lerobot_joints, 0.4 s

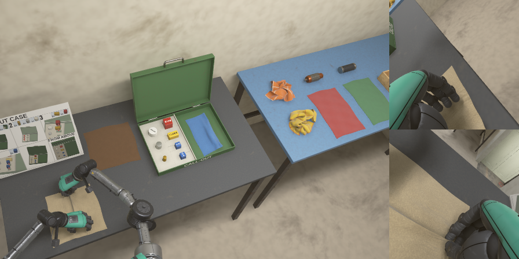R joints 74 24 -60 52 -83 70 116, 630 -105 14, 2 6 -100, 18 98 7, 0, tips 16 44 122, 21 57 125, 4 54 125, -12 51 122, -28 53 110. L joints 78 21 -79 89 95 -66 -44, 435 -82 24, 0 3 -100, 26 96 3, 42, tips 15 -18 124, 21 -76 125, 4 -75 125, -13 -76 122, -28 -78 110. Torso joints 238. Base. Camera -135 -112 1637, 40 -37 -83, -53 -84 12
{"right_j1.pos": 74.2, "right_j2.pos": 24.5, "right_j3.pos": -60.3, "right_j4.pos": 52.0, "right_j5.pos": -82.8, "right_j6.pos": 70.5, "right_j7.pos": 116.0, "right_grip.pos": 0, "right_thumb_x.pos": 16.3, "right_thumb_y.pos": 44.4, "right_thumb_z.pos": 121.8, "right_index_x.pos": 20.9, "right_index_y.pos": 56.9, "right_index_z.pos": 125.2, "right_middle_x.pos": 3.8, "right_middle_y.pos": 53.9, "right_middle_z.pos": 124.6, "right_ring_x.pos": -12.3, "right_ring_y.pos": 51.0, "right_ring_z.pos": 121.9, "right_little_x.pos": -27.8, "right_little_y.pos": 53.3, "right_little_z.pos": 109.6, "left_j1.pos": 77.7, "left_j2.pos": 20.8, "left_j3.pos": -79.1, "left_j4.pos": 88.9, "left_j5.pos": 95.3, "left_j6.pos": -66.2, "left_j7.pos": -43.9, "left_grip.pos": 44, "left_thumb_x.pos": 14.9, "left_thumb_y.pos": -18.5, "left_thumb_z.pos": 124.2, "left_index_x.pos": 21.4, "left_index_y.pos": -75.7, "left_index_z.pos": 125.2, "left_middle_x.pos": 4.2, "left_middle_y.pos": -75.3, "left_middle_z.pos": 124.8, "left_ring_x.pos": -12.8, "left_ring_y.pos": -75.9, "left_ring_z.pos": 121.9, "left_little_x.pos": -27.6, "left_little_y.pos": -77.7, "left_little_z.pos": 109.7, "t1.pos": 237.5, "forward.pos": 0.0, "left.pos": 0.0, "turn_left.pos": 0.0}

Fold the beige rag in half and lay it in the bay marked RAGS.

{"right_j1.pos": 74.1, "right_j2.pos": 24.4, "right_j3.pos": -60.3, "right_j4.pos": 51.8, "right_j5.pos": -82.8, "right_j6.pos": 70.5, "right_j7.pos": 116.0, "right_grip.pos": 0, "right_thumb_x.pos": 16.5, "right_thumb_y.pos": 53.4, "right_thumb_z.pos": 118.8, "right_index_x.pos": 20.9, "right_index_y.pos": 49.0, "right_index_z.pos": 121.9, "right_middle_x.pos": 4.2, "right_middle_y.pos": 51.8, "right_middle_z.pos": 123.4, "right_ring_x.pos": -12.3, "right_ring_y.pos": 51.7, "right_ring_z.pos": 121.9, "right_little_x.pos": -27.7, "right_little_y.pos": 53.3, "right_little_z.pos": 109.6, "left_j1.pos": 76.5, "left_j2.pos": 23.5, "left_j3.pos": -78.4, "left_j4.pos": 91.4, "left_j5.pos": 94.0, "left_j6.pos": -63.2, "left_j7.pos": -40.2, "left_grip.pos": 54, "left_thumb_x.pos": 14.9, "left_thumb_y.pos": -14.1, "left_thumb_z.pos": 124.2, "left_index_x.pos": 21.4, "left_index_y.pos": -80.2, "left_index_z.pos": 125.5, "left_middle_x.pos": 4.2, "left_middle_y.pos": -80.1, "left_middle_z.pos": 124.9, "left_ring_x.pos": -12.8, "left_ring_y.pos": -79.7, "left_ring_z.pos": 121.9, "left_little_x.pos": -27.5, "left_little_y.pos": -81.8, "left_little_z.pos": 108.7, "t1.pos": 237.5, "forward.pos": 0.0, "left.pos": 0.1, "turn_left.pos": 0.0}
